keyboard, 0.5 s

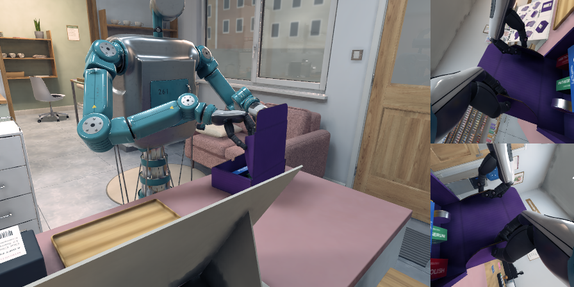R 112 251 800, 53 71 -46, 84 -52 17, 9, tips 14 25 124, 21 49 124, 4 49 124. L 205 253 913, 55 71 -43, 1 51 86, 0, tips 14 -33 122, 21 -44 122, 4 -51 123. Base. Camera 1223, 1 31 95, 100 -2 0

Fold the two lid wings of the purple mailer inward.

R> d16 r1 w2 i2 e3 l5 x9 thumb 3 25 -13 index -2 -18 -10 middle 1 -13 -6 L> d1 r2 s16 k6 q4 j1 thumb 1 -4 -2 index -1 7 -3 middle 1 6 -2
